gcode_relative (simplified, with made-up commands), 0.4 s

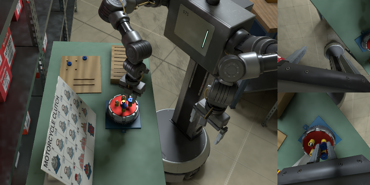R 485 15 120, 0 0 -100, -39 92 0, 22. L 448 390 293, 0 0 -100, 0 -100 0, 110. Camera 1080 665 1151, -47 -48 -74, -78 62 9

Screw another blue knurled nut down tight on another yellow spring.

T1 G91 G1 X0.0 Y0.0 Z0.0 A0.0 B0.0 C43.1 S32.8
